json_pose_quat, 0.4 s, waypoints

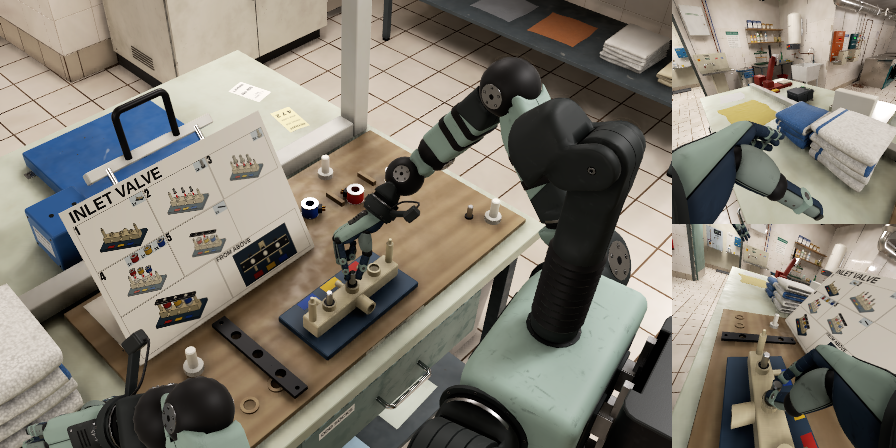R 438 -98 98, -30 41 -86, 75 66 5, 2, tips 13 27 105, 13 47 106, 6 37 54, -8 35 48. L 480 442 275, 63 -31 -71, -44 -90 1, 81, tips 13 10 103, 18 -89 104, 3 -90 105, -11 -90 102. Camera -71 648 1060, 43 -59 -68, -81 -59 0
{"right": {"position": [0.438, -0.098, 0.098], "rotation": [0.231, -0.393, -0.880, -0.132], "gripper": 0.002, "thumb": [0.013, 0.027, 0.105], "index": [0.013, 0.047, 0.106], "middle": [0.006, 0.037, 0.054], "ring": [-0.008, 0.035, 0.048]}, "left": {"position": [0.480, 0.442, 0.275], "rotation": [0.088, 0.902, -0.208, 0.369], "gripper": 0.081, "thumb": [0.013, 0.010, 0.103], "index": [0.018, -0.089, 0.104], "middle": [0.003, -0.090, 0.105], "ring": [-0.011, -0.090, 0.102]}}

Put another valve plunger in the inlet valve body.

{"right": {"position": [0.438, -0.099, 0.090], "rotation": [0.235, -0.390, -0.880, -0.138], "gripper": 0.000, "thumb": [0.013, 0.035, 0.102], "index": [0.015, 0.037, 0.103]}, "left": {"position": [0.480, 0.441, 0.275], "rotation": [0.088, 0.902, -0.209, 0.368]}}
